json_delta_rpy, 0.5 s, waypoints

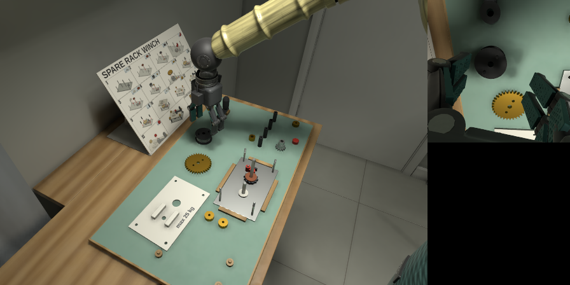R 813 -79 103, -1 0 -100, -100 1 1, 83. Camera 308 439 701, 49 -54 -69, -73 -69 2

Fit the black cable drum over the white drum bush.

{"arm": {"position": {"x": 15.0, "y": -1.3, "z": -15.5}, "rotation": {"roll": -0.2, "pitch": -0.4, "yaw": -3.0}}}
